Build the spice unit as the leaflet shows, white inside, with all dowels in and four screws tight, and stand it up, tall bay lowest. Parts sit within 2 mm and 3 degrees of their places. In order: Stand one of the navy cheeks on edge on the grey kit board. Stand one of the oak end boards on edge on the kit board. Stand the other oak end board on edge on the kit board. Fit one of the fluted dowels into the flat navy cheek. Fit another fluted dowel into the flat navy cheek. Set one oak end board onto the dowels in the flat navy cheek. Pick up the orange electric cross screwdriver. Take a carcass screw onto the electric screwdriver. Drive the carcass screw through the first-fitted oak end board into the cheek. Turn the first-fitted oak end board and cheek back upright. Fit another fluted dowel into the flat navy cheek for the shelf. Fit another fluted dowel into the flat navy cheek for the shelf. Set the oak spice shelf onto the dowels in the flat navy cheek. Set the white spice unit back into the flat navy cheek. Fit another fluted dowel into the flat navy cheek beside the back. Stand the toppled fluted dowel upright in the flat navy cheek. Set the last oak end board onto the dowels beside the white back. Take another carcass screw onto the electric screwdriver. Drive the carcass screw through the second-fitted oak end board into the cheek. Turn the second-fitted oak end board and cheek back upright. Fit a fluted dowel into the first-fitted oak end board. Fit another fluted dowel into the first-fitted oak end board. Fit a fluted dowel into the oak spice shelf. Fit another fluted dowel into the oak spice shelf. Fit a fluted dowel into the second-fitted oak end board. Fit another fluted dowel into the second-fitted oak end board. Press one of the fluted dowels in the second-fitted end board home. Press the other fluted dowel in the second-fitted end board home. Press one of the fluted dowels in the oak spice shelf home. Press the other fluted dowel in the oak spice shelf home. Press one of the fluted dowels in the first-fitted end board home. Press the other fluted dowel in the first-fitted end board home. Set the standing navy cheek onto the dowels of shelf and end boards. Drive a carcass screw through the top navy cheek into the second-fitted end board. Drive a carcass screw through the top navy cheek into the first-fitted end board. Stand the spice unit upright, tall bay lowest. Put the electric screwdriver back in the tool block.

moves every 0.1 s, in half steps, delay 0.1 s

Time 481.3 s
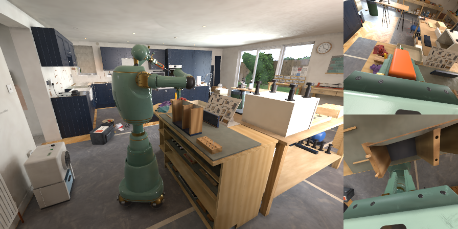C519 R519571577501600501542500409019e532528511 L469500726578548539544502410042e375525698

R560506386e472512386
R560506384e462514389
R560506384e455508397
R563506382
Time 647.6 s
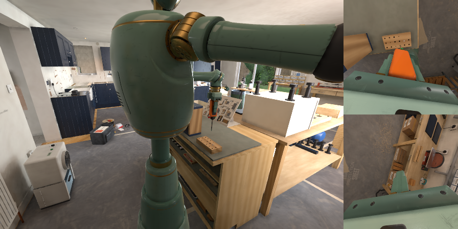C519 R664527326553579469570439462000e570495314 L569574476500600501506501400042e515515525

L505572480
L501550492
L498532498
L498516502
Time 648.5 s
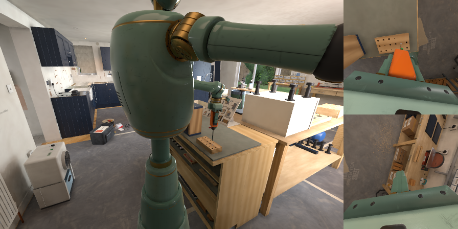C519 R664527326553579469570439462000e570495314 L570588473501600501506501400042e514524518

L504516500498498500500
L504518500
L502516500500498500500
L500512500
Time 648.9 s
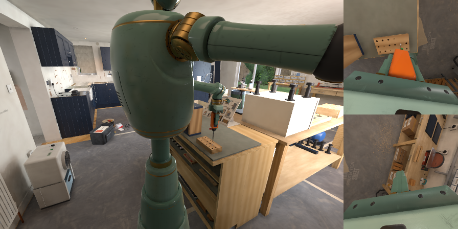C519 R664528326553579469570439462000e570495314 L571591473500600500508500400042e515526516

hold
hold
hold
L500504500
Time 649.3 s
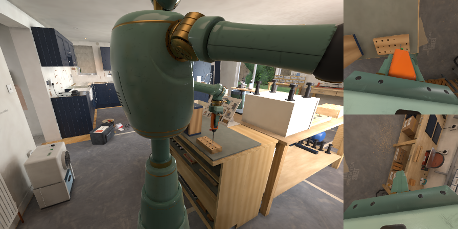C519 R664528326553579469570439462000e570495314 L572593473500600500508500400042e515526515

L502510500
L502512500
L500510500
L498506500
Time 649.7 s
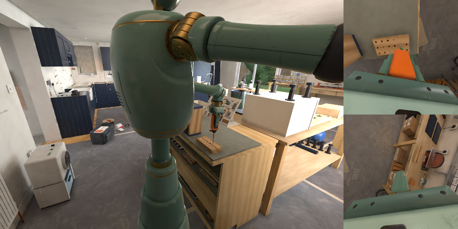C519 R664528326553579469570439462000e570495314 L572594473500600500508500400042e515527515

hold
hold
hold
L500504500
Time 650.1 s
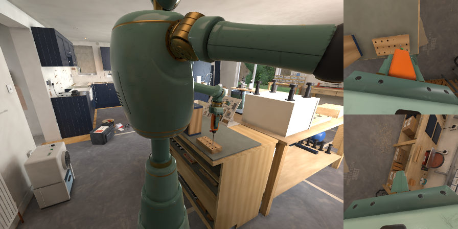C519 R664527326553579469570439462000e570495314 L572595473500600500508500400042e515527514

L500508500
L498510500
L498512502
hold
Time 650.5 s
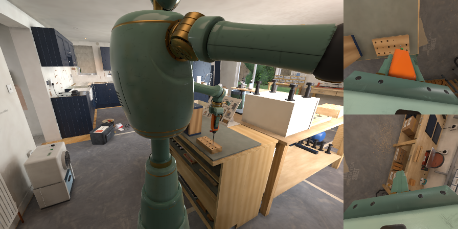C519 R664527326553579469570439462000e570495314 L572595472500600500508500400042e515527514

hold
L498510500
R500502500
hold
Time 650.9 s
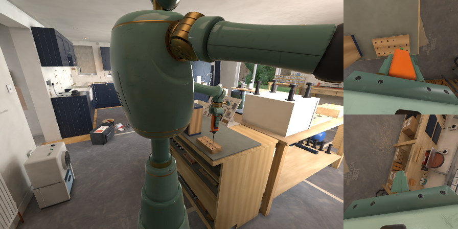C519 R664527326553579469570439462000e570495314 L572596473500600500508500400042e515527514

hold
hold
hold
hold
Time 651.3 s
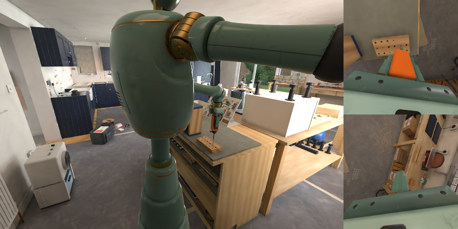C519 R664527326553579469570439462000e570495314 L572596473500600500508500400042e515527514

hold
L496502502
L496492502
L500476500
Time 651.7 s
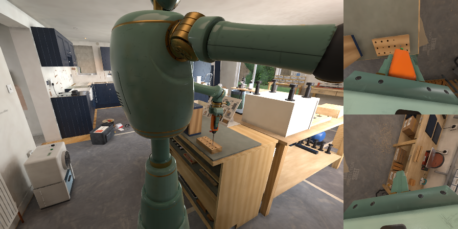C519 R664527326553579469570439462000e570495314 L572595473500600500508500400042e514527514

L500460500
L500448498
L498444500
L500446500
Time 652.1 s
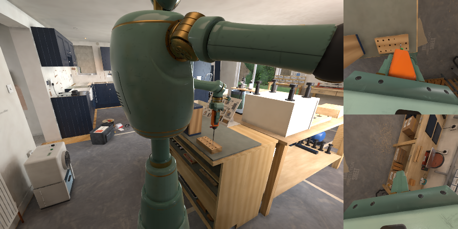C519 R664527326553579469570439462000e570495314 L572586473500600500508500400042e515524517

L500458500
L498478500
hold
hold
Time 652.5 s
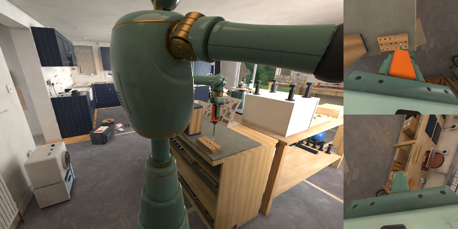C519 R664527326553579469570439462000e570495314 L572578473500600500508500400042e517519519

hold
L495486508
L491468519
L485444535
L479424545
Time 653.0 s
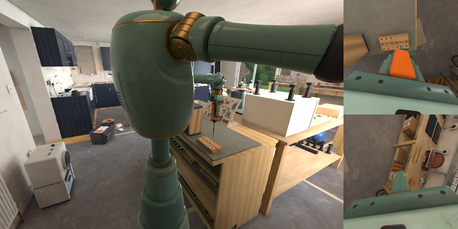C519 R664528326553579469570439462000e570495314 L571575475500600500508500400042e516517522

L476410552500500500500
L474404556
L474406558500500500500
L472410562e465440548
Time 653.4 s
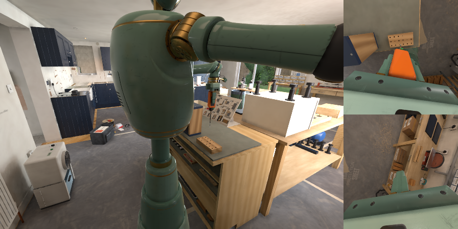C519 R664527326553579469570439462000e570495314 L567559484501600500508500400042e512505534

L469414568502500500500e457446545
L469420574
L466424578
L464432582
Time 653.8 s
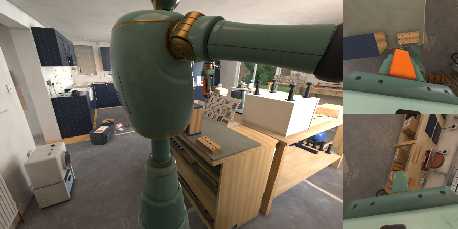C519 R664527326553579469570439462000e570495314 L560537500502600500508500400042e503492544

L462446589
L459466593
L455482601
L452494607e422506521
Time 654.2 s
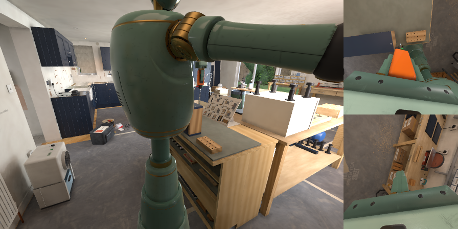C519 R664527326553579469570439462000e570495314 L552525519501600500508500400042e488485551

L450500607
L450500605
L452500605
L452500605
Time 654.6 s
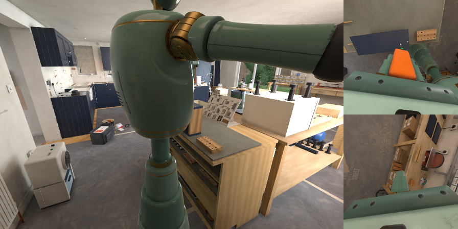C519 R664527326553579469570439462000e570495314 L542524542501600500508500400042e472485555

L452500605
L452500607
L452500607
L452500605
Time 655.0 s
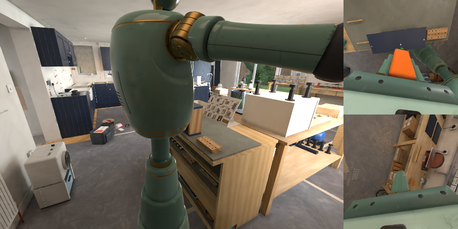C519 R664527326553579469570439462000e570495314 L532523565501600500508499400042e461485555

L453498603
L455500597
L460504587
L464508580
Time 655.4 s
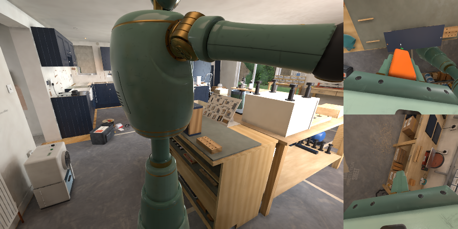C519 R664527326553579469570439462000e570495314 L522523587501600499508499400042e458485555

L472512560
L481514543
L488512525
L495510512
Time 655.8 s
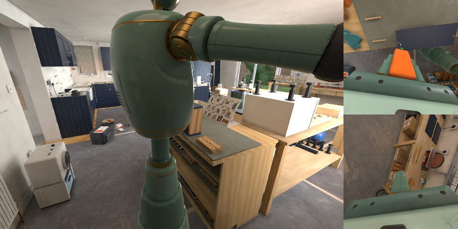C519 R664527326553579469570439463000e570495314 L515525601501600500508500400042e461485555

hold
L500504500
hold
L500502498
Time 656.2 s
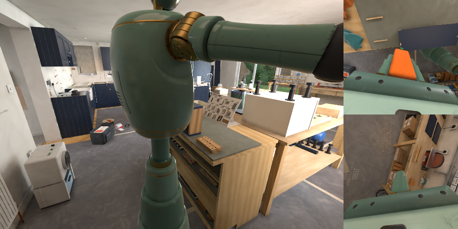C519 R664527326553579469570439462000e570495314 L514526603501600500508500400042e461486555

hold
L500504498
L500510498
L498514496
L498514496
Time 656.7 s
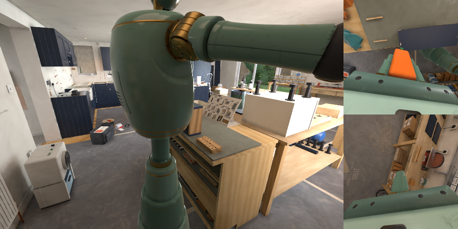C519 R664527326553579469570439462000e570495314 L515527603501600500508500400042e461486555

L498512498
L498512498
L500510498
L500506500
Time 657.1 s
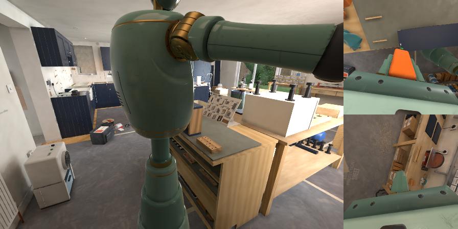C519 R664527326553579469570439462000e570495314 L515530603501600500508500400042e460487555

hold
hold
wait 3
L498502498
hold
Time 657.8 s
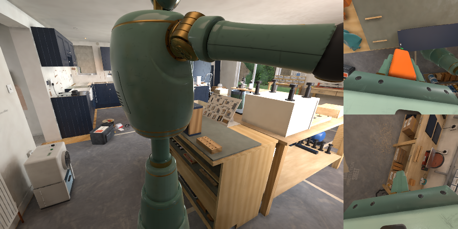C519 R664527326553579469570439462000e570495314 L515531603501600500508500400042e460487555

L498500498
hold
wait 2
L500502502
hold
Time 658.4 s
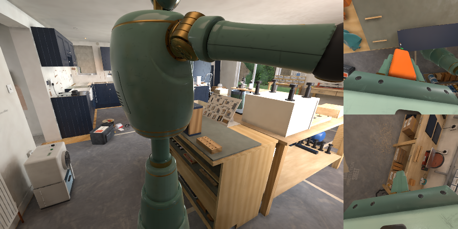C519 R664527326553579469570439462000e570495314 L515531602501600500508500400042e460487555

hold
L498500498
L498500498
hold
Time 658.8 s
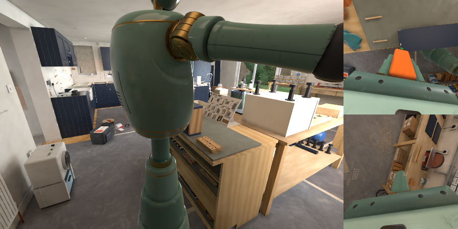C519 R664527326553579469570439462000e570495314 L514531603501600500508500400042e460487555

L498502498
L498504498
L498508500
L498508500
L500508498
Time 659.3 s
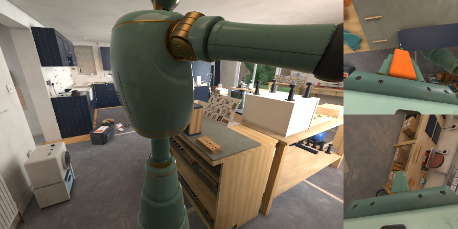C519 R664527326553579469570439462000e570495314 L514532603501600500508500400042e460488555

L500508498
L500508498
L498508498
L498510500
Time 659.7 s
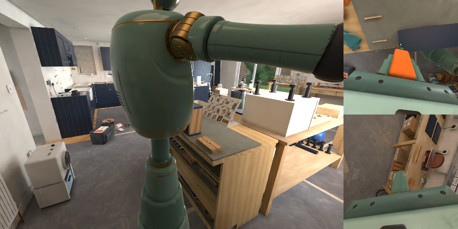C519 R664527326553579469570439462000e570495314 L514533603501600500508500400042e460488555

L498512500
L500512498
L500512498
L498512500
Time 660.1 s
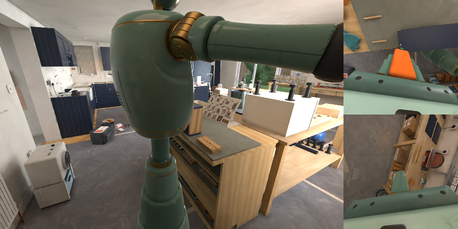C519 R664527326553579469570439462000e570495314 L514536603501600500508500400042e460489555

L498512500
L500512498
L500512498
L500514498
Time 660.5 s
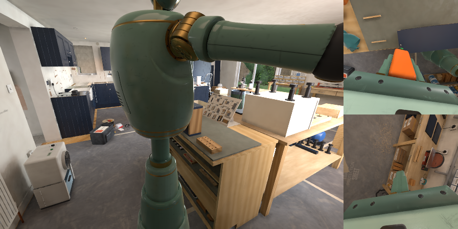C519 R664527326553579469570439462000e570495314 L514538603501600500508500400042e460489555

R500502500 L500500500
hold
hold
hold
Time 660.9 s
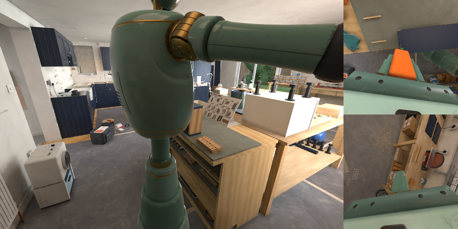C519 R664527326553579469570439462000e570495314 L515538603501600500508500400042e460489555

hold
hold
hold
L498506500
